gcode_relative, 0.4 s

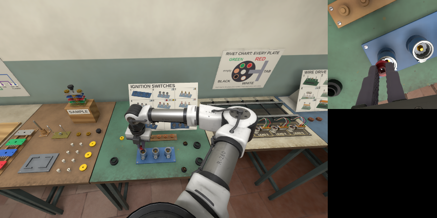R 647 93 89, 1 0 -100, -18 -98 0, 12. Base. Camera 254 -4 682, 75 -4 -66, -5 -100 0

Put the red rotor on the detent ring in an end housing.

G91 G1 X-1.0 Y-2.4 Z-0.1 A0.3 B0.0 C-0.6 S7.5
